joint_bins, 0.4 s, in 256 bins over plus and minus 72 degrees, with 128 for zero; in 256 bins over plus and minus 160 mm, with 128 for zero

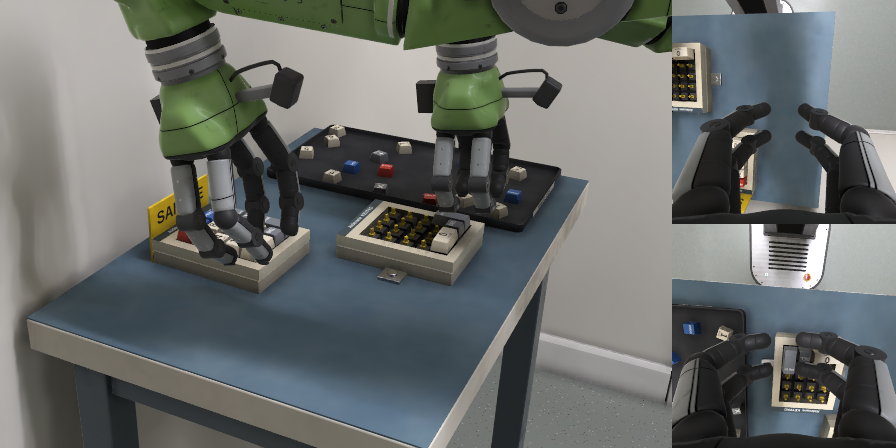R joints -32 -16 46 74 127 144 61, 360 -1 52, -15 -1 -99, -9 100 0, 24, tips 18 -20 130, 18 20 131, -18 20 130, -18 -20 130. L joints 9 2 63 30 121 151 19, 478 251 101, -31 -11 -95, -2 99 -11, 30, tips 18 23 146, 18 -23 147, -18 -23 147, -18 23 147. Torso joints 819. Base. Camera 126 841 452, 38 -81 -44, -90 -44 2

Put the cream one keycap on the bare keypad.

135 108 147 127 120 125 66 48 128 128 128 128 128 128 128 128 128 128 128 128 128 128 128 128 128 128 128 60 128 128 128 128 128 128 128 128 128 128 128 128 128 128 128 128
